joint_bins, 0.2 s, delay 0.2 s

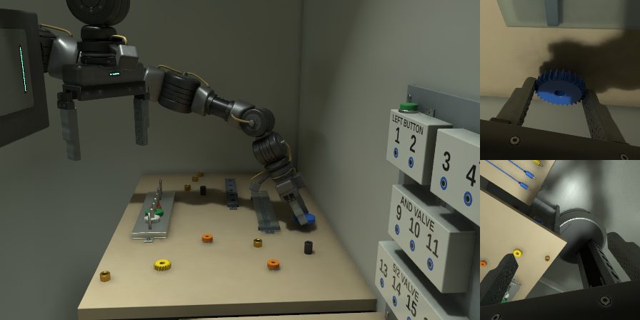R joints 131 33 -113 128 -70 28 -141, 419 -223 356, 0 0 -100, -59 -80 0, 110. L joints 71 20 -89 39 -45 -11 96, 764 287 39, 46 -5 -89, 11 99 1, 58. Torso joints 835. Base. Camera 654 -881 517, -5 96 -27, 100 6 0

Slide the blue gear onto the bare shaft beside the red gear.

128 128 128 128 128 128 128 255 125 159 129 178 127 128 113 112 128 128 128 128
